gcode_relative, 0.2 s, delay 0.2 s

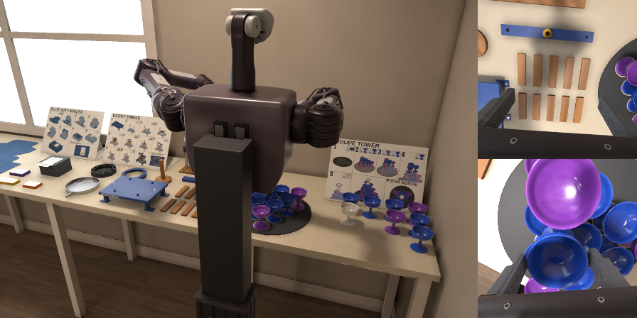R 443 53 161, 0 0 -100, 64 -76 0, 81. L 531 355 266, 0 0 -100, 0 -100 0, 110. Base. Camera -888 -314 877, 86 30 -41, 33 -94 -1

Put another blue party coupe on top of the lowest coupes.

T1 G91 G1 X0.0 Y0.0 Z8.1
